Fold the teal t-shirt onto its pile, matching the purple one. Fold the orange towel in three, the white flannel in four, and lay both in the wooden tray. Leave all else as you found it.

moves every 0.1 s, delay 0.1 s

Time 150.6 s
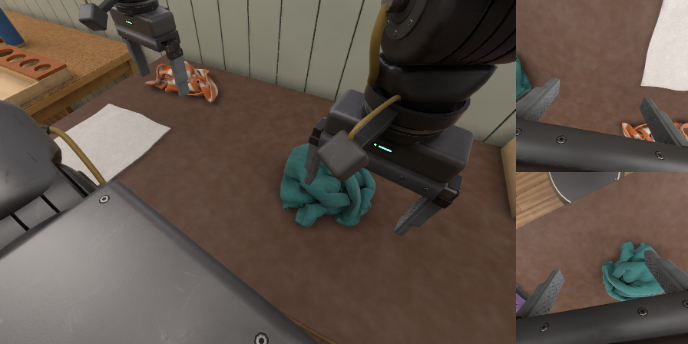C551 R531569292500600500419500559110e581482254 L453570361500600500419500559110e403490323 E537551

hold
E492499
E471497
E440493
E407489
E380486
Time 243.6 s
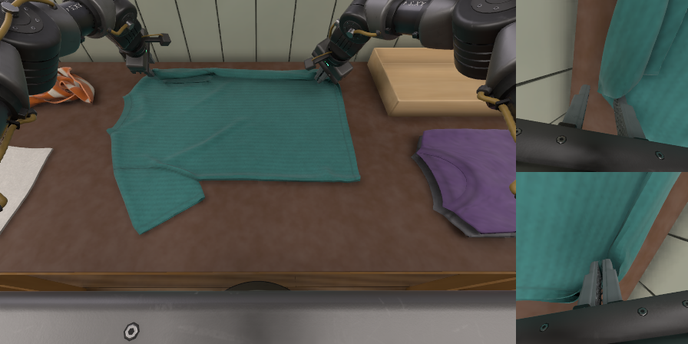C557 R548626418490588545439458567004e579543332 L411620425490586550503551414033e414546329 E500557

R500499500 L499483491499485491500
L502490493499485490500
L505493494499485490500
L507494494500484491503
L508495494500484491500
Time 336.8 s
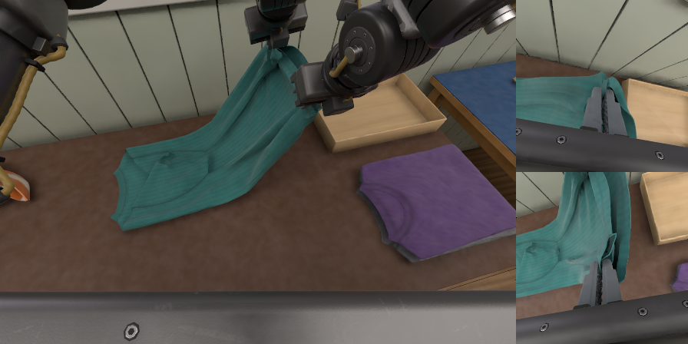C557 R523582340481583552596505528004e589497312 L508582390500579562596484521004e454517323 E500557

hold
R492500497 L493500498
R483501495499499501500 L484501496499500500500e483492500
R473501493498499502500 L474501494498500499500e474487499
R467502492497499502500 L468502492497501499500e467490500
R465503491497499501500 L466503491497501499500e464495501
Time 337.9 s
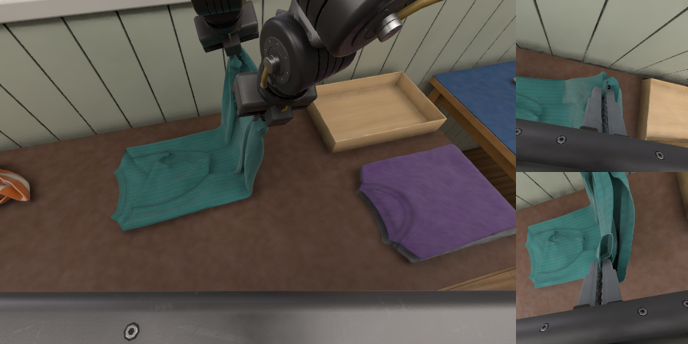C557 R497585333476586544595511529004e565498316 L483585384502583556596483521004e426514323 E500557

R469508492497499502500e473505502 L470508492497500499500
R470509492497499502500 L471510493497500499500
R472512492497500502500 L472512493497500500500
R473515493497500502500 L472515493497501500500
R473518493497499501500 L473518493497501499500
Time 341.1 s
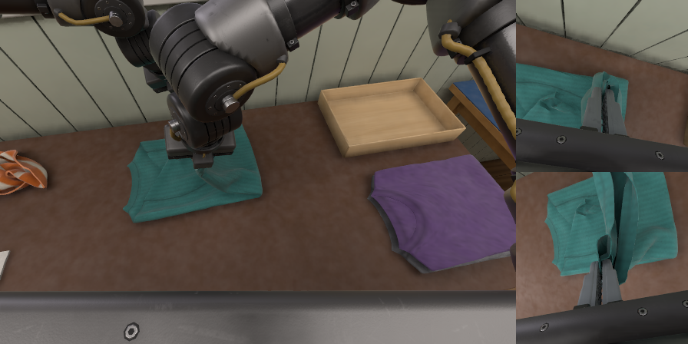C557 R469607326472590534595520525004e538515322 L458607378508588546597483517004e400528321 E500557

R514500504500503500500 L520499504500503499500 B500500519
R515500503500504500500 L521500504500504500500 B500500521
R515500503500504500500 L522500505501504500500 B500500522
R515500503500504500500 L523500505501504500500 B500500522
R517500503500504500500 L525499504500505500500e520497505 B500500522
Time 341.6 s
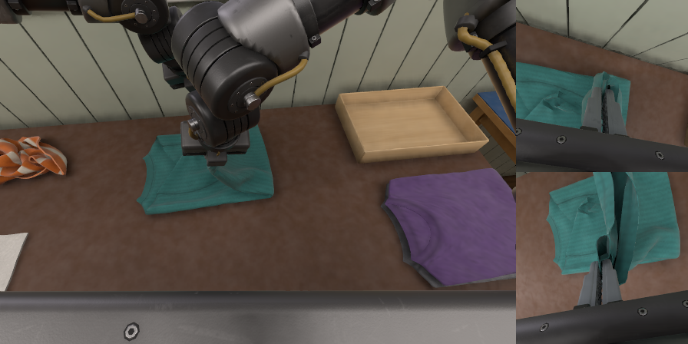C557 R476607328474590536596520518004e543514323 L469607380511588546598482510004e408529324 E500557

R518500503500505500500 L527500504500505500500 B500500523
R519499503500505500500 L528499504500505500500 B500500523
R519499503500505500500 L528500503500505499500 B500500524
R519500503500505500500 L528499503500505499500 B500500524
R518500502500505500500 L528500502500504500500 B500500524
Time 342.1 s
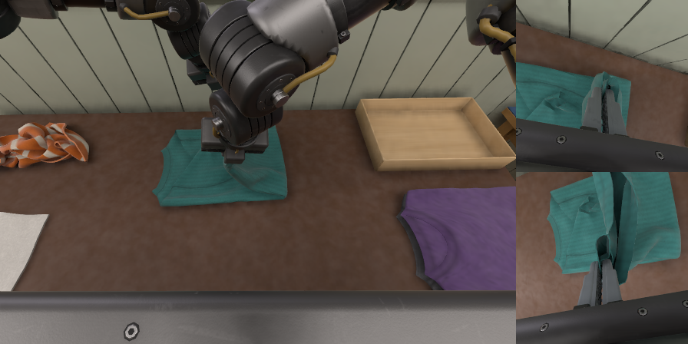C557 R486607330477590538597520510004e549513324 L482607382515588544598482502004e419529327 E500557

R519500502500505500500e511495499 L529500502500505500500 B500500524
R520500501500505500500 L529500501500505500500 B500500524
R520500501500505500500 L529499501501505500500 B500500524
R519499501500505500500 L528499500501505500500 B500500523
R519500500500505500500 L528499500500505499500 B500500522
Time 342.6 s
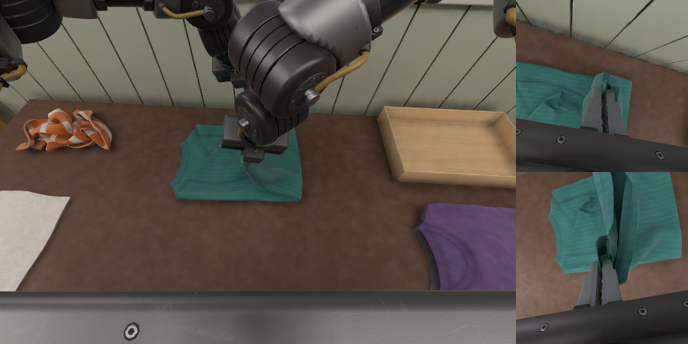C557 R495607330480590539598521502004e555512323 L496607383518588543598483494004e430529329 E500557

R519500500500505500500 L529500500500505499500 B500500521
R518500500500505500500 L528500499500505500500 B500500520
R518500499500505500500 L526500498500504500500 B500500520
R517500499500505500500 L525499498500504500500 B500500519
R516500499500504499500 L523500498500504500500e520498498 B500500517
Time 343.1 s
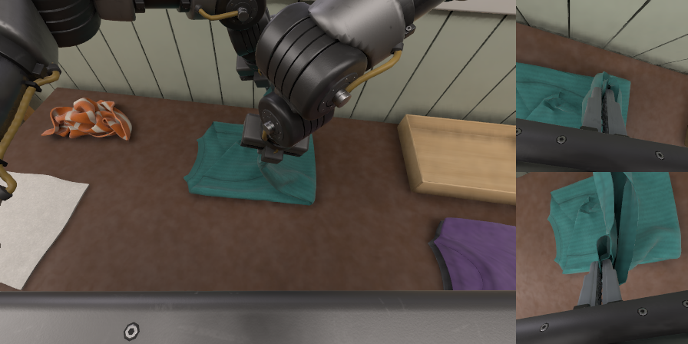C557 R505607331484590541598521493004e561510324 L511607383522588541597482485004e442531329 E500557

R515499499500504499500 L522500497500504500500 B500500516
R515499498500504500500 L521500497500504499500 B500500515
R513500498500503500500 L520500497500503499500 B500500513
R512500499500503500500 L519499498501503500500 B500500512
R511500499500503500500 L516499498501503500500 B500500511
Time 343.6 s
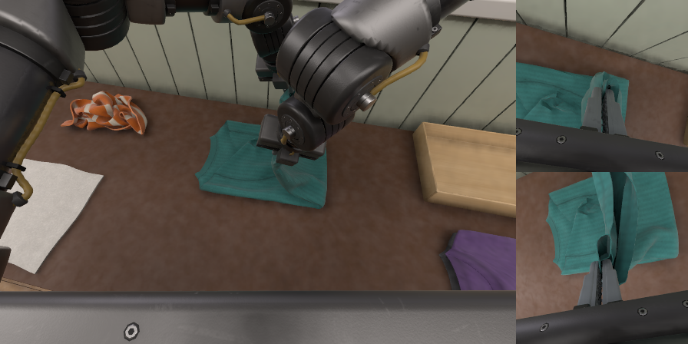C557 R512607330487590542597520487004e565510323 L521607382525588539596482479004e450531328 E500557

R510500499500503500500 L514500497500503500500 B500500509
R509500498500502500500 L512500497 B500500507
R508500499500502500500 L512500498500502500500 B500500505
R506500499 L510499499 B500500504
R505500499500501500500 L507500498500501500500
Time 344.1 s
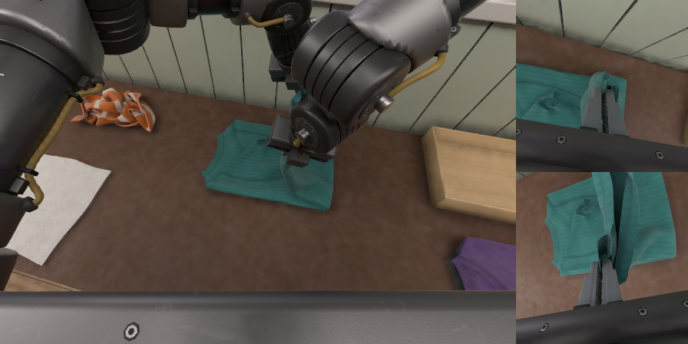C557 R517607330489590543596520482004e568509323 L529607381527588539595483474004e457532327 E500557

R503500499500501500500 L505500499500501500500
R503499499 L504500499
L503499499
hold
hold
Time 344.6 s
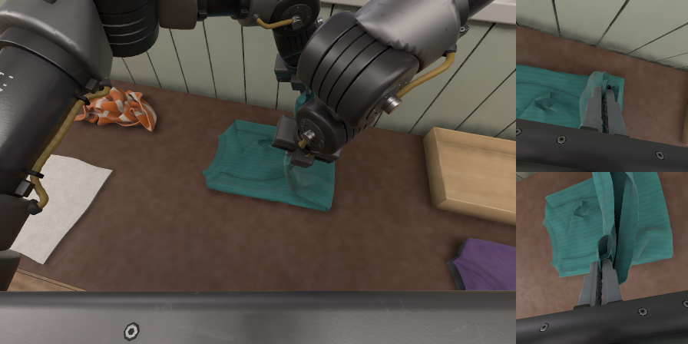C557 R519607329489590543596520481004e569509323 L531607381527588538595483473004e459532327 E500557

L500500500
hold
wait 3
R499501500 L499500500
R495504501499500499500 L494504501499500500500
R489509503498500498500 L489509503
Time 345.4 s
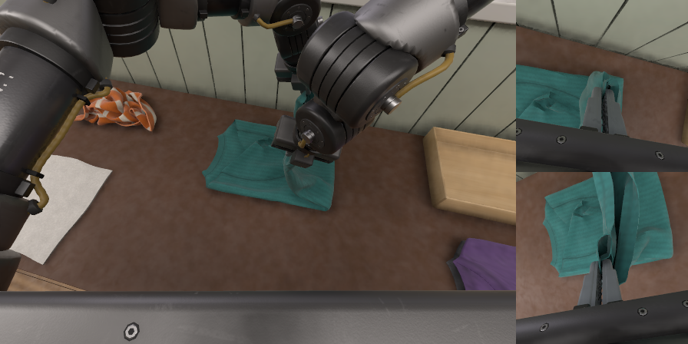C557 R518608330490590542596520481004e568509323 L531608381527588538595483473004e458532327 E500557

R482515504497500497500 L482515505498500500500
R478519506497501497500 L478519507497500500500
R477521506497501497500 L476522507496500500500
R477522506497500497500 L476522507496500500500
R478522505496500497500 L477522506496500501500
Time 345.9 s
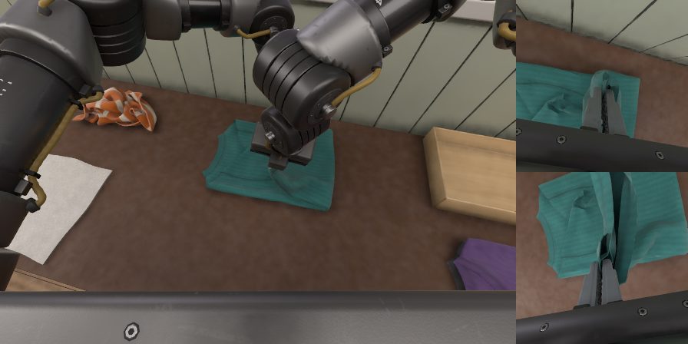C557 R508617332495593537597513479004e556518326 L520617384527590533595482474004e451538330 E500557

R478522505496501497500 L478522506497500501500
R478522505497501497500 L478522506497500501500
R478522505497500496500 L478523506496500500500
R478523505496500496500 L478523506496501500500
R478523505496500497500 L478523505497501499500
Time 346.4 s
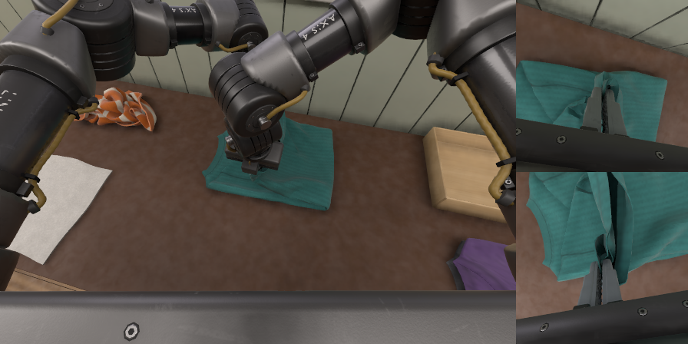C557 R497629335502595531597505478004e543529327 L509629387526593527595481474004e445545331 E500557

R479523505497500498500e474519497 L479523506497500499500
R480523505497500498500 L479524505497500499500
R480524505497501497500 L480524505497501499500
R480524505497501497500e477528496 L480524505497501499500
R481522504498500498500e482531497 L482522505496500499500
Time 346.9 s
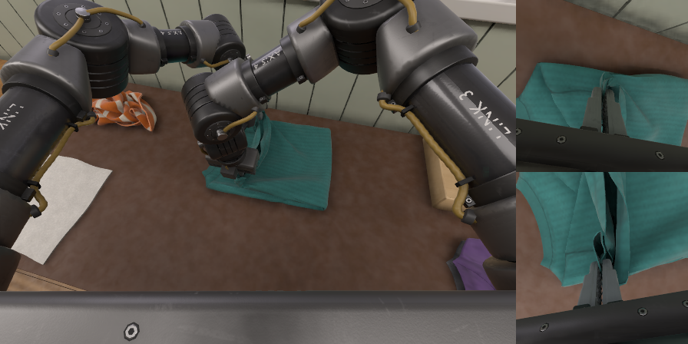C557 R486642338507597525597499477004e530541326 L498642389528594522594478474004e439554332 E500557

R485519503498500499500 L485519504497500499500
R489515502498500499500 L489515502498500499500
R493510502 L492510501
R495505500 L496505501
hold
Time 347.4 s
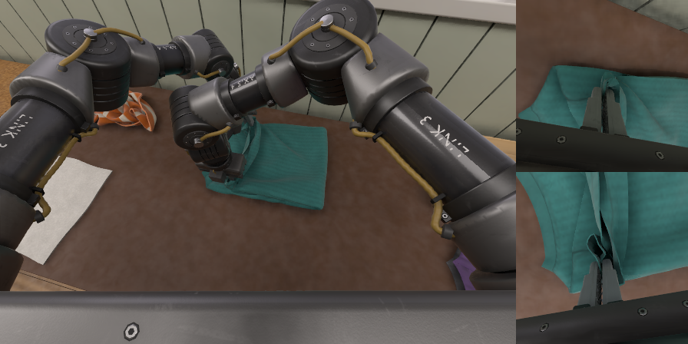C557 R480649339509597522597496477004e525549324 L493649391529594519594476475004e438559332 E500557

L500500500
L500500500499500500500
hold
hold
hold
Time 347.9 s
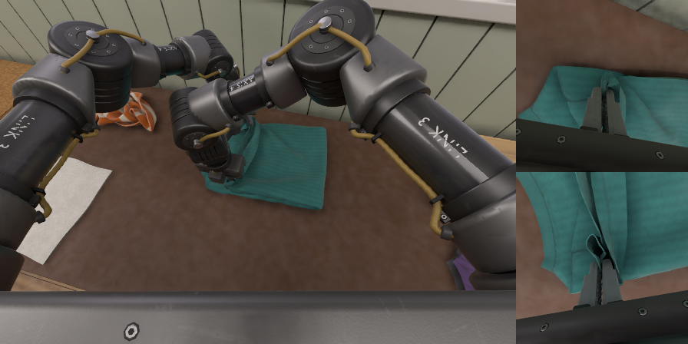C557 R480649338509597523597496477004e525549324 L493649391529594518594476475004e438559332 E500557

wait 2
R498502501500501499500 L499502500500500499500
R495505502499501498500 L497504500500500498500
R493506501 L495506501500500498500
R493506501499500498500e492514497 L495506501499501498500
R493506502e497522498 L496506501499501498500
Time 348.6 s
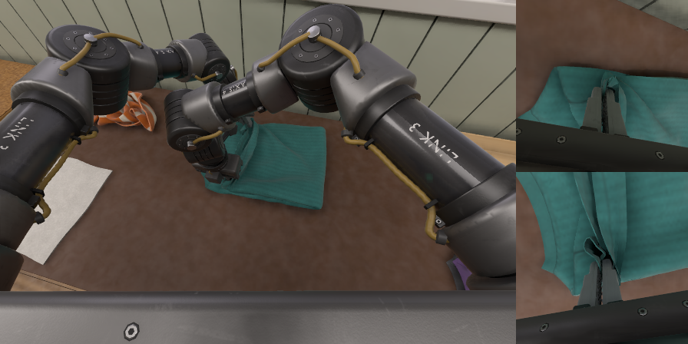C557 R478651339512597521597494476004e522552322 L491651391531593517593473475004e437561332 E500557

R495506501499500498500e497526498 L497506501500500498500
R498504501e498517499
L499501500500500499500
hold
hold
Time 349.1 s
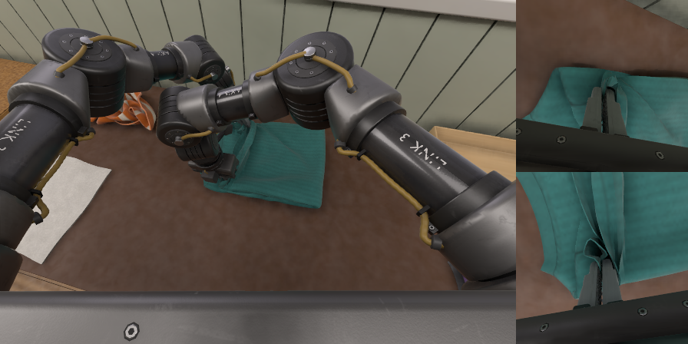C557 R477651340513597520597492476004e521558322 L490651391534593517592471474004e435561332 E500557

hold
R497500500500500500506e499506499 L498500501500500500510
R495500501500500500517e500512499 L495499501500500500516
R493499501e500515498 L493498501
R495499502500500500524e500515498 L494497501499500500515
